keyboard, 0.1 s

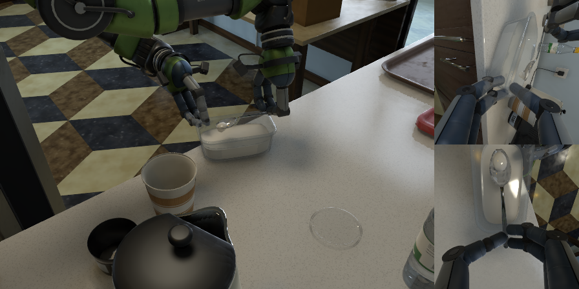R 95 456 671, -8 99 7, -33 -10 94, 0, tips 0 -8 129, 12 8 131, -12 8 130. L -44 475 680, 47 55 -70, 31 -84 -45, 4, tips 0 14 145, 12 -11 146, -12 -3 145. Camera 534, -2 63 78, 100 2 0

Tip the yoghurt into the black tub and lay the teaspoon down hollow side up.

R> a1 f1 j1 L> x4
